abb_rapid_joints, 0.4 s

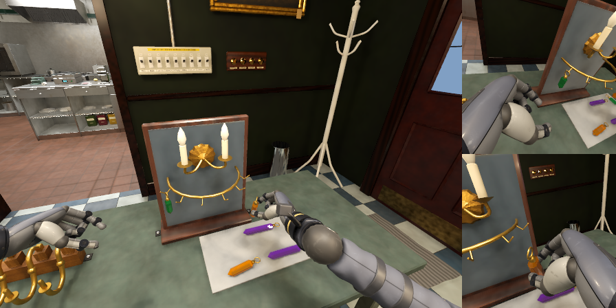R joints 34 45 -43 123 8 -53 101, 586 -122 185, 51 63 -58, 86 -40 32, 8, tips 15 30 124, 15 61 126, 7 45 63, -10 42 56, -22 42 51. L joints 15 38 21 127 72 -88 52, 470 262 242, 13 -75 -64, -98 -17 0, 20, tips 15 -22 125, 15 -72 125, 6 -44 74, -10 -40 66, -21 -39 60. Torso joints 610. Base. Camera 141 -8 592, 89 -8 -45, -9 -100 0
T_ROB_R: MoveAbsJ [34.3,45.3,-42.5,123.2,8.0,-53.3,101.2], vmax, fine, tool0;
T_ROB_R: g_MoveTo 8.4;
T_ROB_R: Set_thumb [14.6,29.8,123.8];
T_ROB_R: Set_index [15.4,61.3,125.5];
T_ROB_R: Set_middle [6.6,45.2,63.1];
T_ROB_R: Set_ring [-9.9,42.3,56.0];
T_ROB_R: Set_little [-22.0,41.7,51.2];
T_ROB_L: MoveAbsJ [15.0,38.0,20.6,127.2,71.6,-87.7,51.8], vmax, fine, tool0;
T_ROB_L: g_MoveTo 20.4;
T_ROB_L: Set_thumb [14.8,-22.2,124.6];
T_ROB_L: Set_index [15.3,-71.7,125.5];
T_ROB_L: Set_middle [6.1,-43.6,73.9];
T_ROB_L: Set_ring [-9.6,-40.1,66.2];
T_ROB_L: Set_little [-20.9,-38.7,59.7];
Set_torso [610.0];
Set_base [0.0,0.0,0.0];

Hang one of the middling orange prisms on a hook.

T_ROB_R: MoveAbsJ [47.4,37.2,-43.1,120.2,23.8,-80.3,103.5], vmax, fine, tool0;
T_ROB_R: g_MoveTo 0.0;
T_ROB_R: Set_thumb [16.1,45.4,119.0];
T_ROB_R: Set_index [17.8,46.3,120.6];
T_ROB_R: Set_middle [6.6,45.3,63.2];
T_ROB_R: Set_ring [-10.2,42.1,56.0];
T_ROB_R: Set_little [-21.7,41.8,51.1];
T_ROB_L: MoveAbsJ [15.1,38.0,20.6,127.2,71.6,-87.8,51.9], vmax, fine, tool0;
T_ROB_L: g_MoveTo 20.2;
T_ROB_L: Set_thumb [15.0,-22.2,124.6];
T_ROB_L: Set_index [15.2,-71.2,125.5];
T_ROB_L: Set_middle [6.0,-43.7,74.1];
T_ROB_L: Set_ring [-9.7,-40.2,66.2];
T_ROB_L: Set_little [-20.6,-38.6,59.8];
